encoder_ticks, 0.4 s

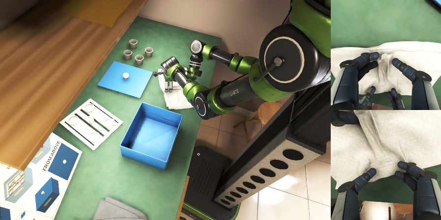R joints 11 -8 90 36 -101 58, 380 -209 18, 5 3 -100, 35 -94 -1, 44, tips 0 -30 145, 12 34 146, -12 27 146. L joints -39 19 57 23 -41 150, 481 -147 17, -5 -3 -100, 53 -85 0, 28, tips 0 22 143, 12 -22 145, -12 -25 145. Torso joints 760. Base. Camera 183 617 934, 21 -54 -81, -88 -46 9
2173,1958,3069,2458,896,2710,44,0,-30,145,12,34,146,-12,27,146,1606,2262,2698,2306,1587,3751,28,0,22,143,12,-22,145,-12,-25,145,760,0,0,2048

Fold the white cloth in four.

2175,1947,3131,2466,854,2740,48,0,-31,146,12,31,147,-12,36,148,1607,2240,2785,2284,1528,3783,10,0,14,142,12,-11,144,-12,-15,145,760,0,0,2048
